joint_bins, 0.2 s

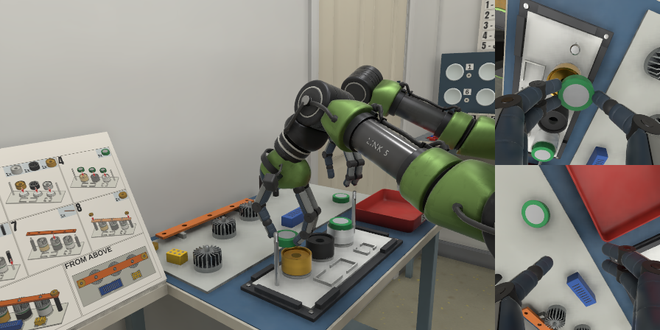R joints -12 -5 121 -22 -82 -147, 478 -185 95, -1 1 -100, -91 41 1, 61, tips 0 -40 146, 12 38 147, -12 38 147. L joints -19 -17 129 -20 -76 -150, 405 151 80, 0 0 -100, 97 22 0, 36, tips 0 26 145, 12 -27 147, -12 -27 146. Torso joints 650. Base. Camera 2 701 375, 64 -73 -24, -75 -66 -4

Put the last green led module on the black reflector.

149 133 112 139 145 113 123 128 128 128 128 128 128 128 128 128 124 122 129 125 132 131 43 128 128 128 128 128 128 128 128 128 128 128 128 128
